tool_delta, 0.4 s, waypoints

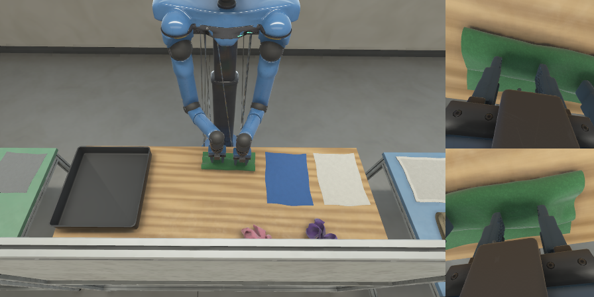R -21 1220 701, 0 100 1, -100 0 1, 50. L 114 1219 684, 0 100 0, -100 0 1, 50. Base. Camera 1278, 1 84 54, 100 -1 0

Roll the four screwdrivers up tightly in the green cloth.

R519500506499500499500 L518500506501500500500 B500500500
